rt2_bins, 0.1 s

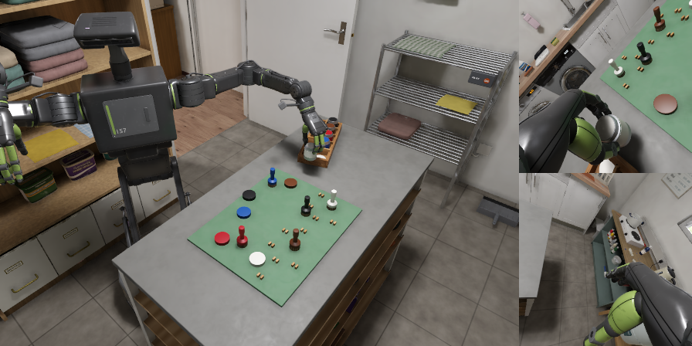R 410 -270 382, 0 0 -100, 100 0 0, 96, tips 15 -12 123, 21 106 124, 4 106 125, -13 107 122, -28 104 102. L 254 631 128, 0 0 -100, -97 -24 0, 43, tips 15 -17 124, 24 -75 125, 6 -75 125, -10 -43 56, -22 -42 51. Base. Camera 1272 53 908, -74 26 -62, 34 94 0

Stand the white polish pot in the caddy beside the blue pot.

0 128 128 128 128 128 128 0 128 128 128 128 128 128 128 128 128 128 128 128 128 128 128 118 142 126 128 128 128 179 128 128 128 128 128 128 128 128 128 128 128 128 128 128 128 128 128 128
